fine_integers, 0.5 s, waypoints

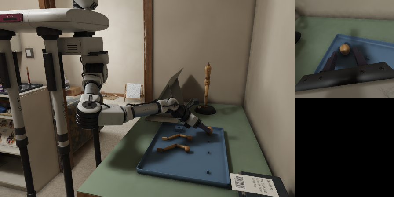R 795 17 48, 71 40 -58, 49 -87 0, 51. Base. Camera 786 -991 477, -25 93 -28, 96 26 -1
79458,1730,4847,-25101,-6600,-13021,5051,0,0,0

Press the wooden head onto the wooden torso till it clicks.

81874,3156,2810,-25104,-6595,-13036,5051,-76,23,-4
